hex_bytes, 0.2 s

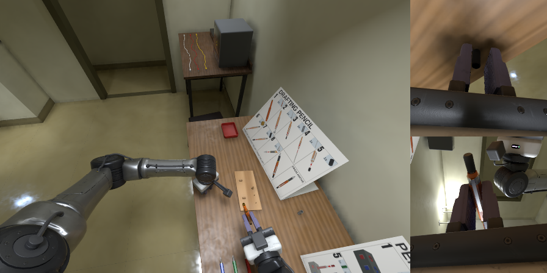R 137 576 135, -22 25 94, -92 26 -28, 12. L 4 712 293, 0 100 0, -73 0 -68, 20. Base. Camera 751, 0 78 63, 100 0 0

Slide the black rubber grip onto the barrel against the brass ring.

800800800800800800FFF802801879800800800C9D800800800
